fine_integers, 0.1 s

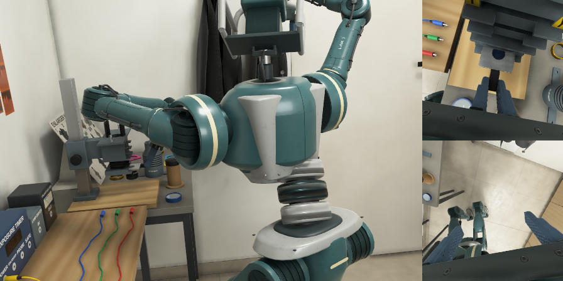R 334 -345 486, 0 0 -100, 0 -100 0, 110. L 478 152 121, 24 42 -88, 86 -51 -1, 15. Base. Camera -762 698 562, 81 -53 -27, -56 -82 -7
33419,-34504,48577,-31412,-22,-11,11000,47845,15240,12115,-24506,-14015,-6171,1516,0,0,0

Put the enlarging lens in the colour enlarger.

33429,-34502,48573,-31412,-22,-9,11000,47935,15431,12076,-24537,-14030,-6110,747,0,0,0
